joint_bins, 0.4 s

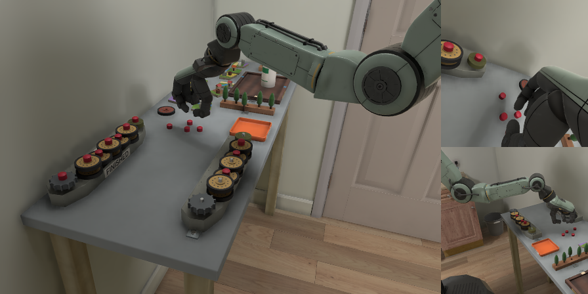R joints 9 24 74 1 -62 -1, 740 -86 794, -1 0 -100, 99 -15 -1, 10, tips 22 36 128, 23 77 131, 8 52 89, -13 48 80. Torso joints 654. Base. Camera 185 562 1198, 50 -70 -51, -80 -59 3

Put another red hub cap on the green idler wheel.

127 138 104 126 141 130 22 128 128 128 128 128 128 128 128 128 128 128 128 128 128 128 128
